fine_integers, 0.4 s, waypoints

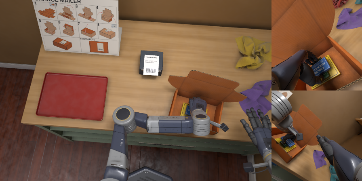R 481 -205 1067, 25 9 -97, 91 32 26, 28, tips 55 104 75, 27 143 97, 5 150 106, -18 144 97, -40 123 85. L 551 -13 915, 0 0 -100, -100 -8 0, 53, tips 15 -14 124, 21 -82 125, 4 -82 125, -13 -81 122, -27 -81 109. Base. Camera 191 168 1941, 32 12 -94, 37 -93 1
48100,-20465,106706,17188,24245,3242,2775,5544,10395,7458,2678,14337,9697,459,15003,10633,-1798,14447,9723,-4007,12340,8490,55117,-1271,91517,-23023,21316,-41,5310,1466,-1364,12413,2062,-8185,12532,375,-8162,12507,-1307,-8066,12170,-2743,-8115,10928,0,0,0

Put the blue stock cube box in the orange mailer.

48114,-20472,106702,17182,24242,3226,2756,5487,10369,7485,2703,14346,9711,459,15313,10222,-1794,14451,9761,-4007,12368,8440,55004,-1172,94450,-23085,21376,84,5750,1586,-1137,12415,2132,-8245,12531,346,-8349,12502,-1304,-8098,12172,-2741,-8372,10930,1,-1,-3
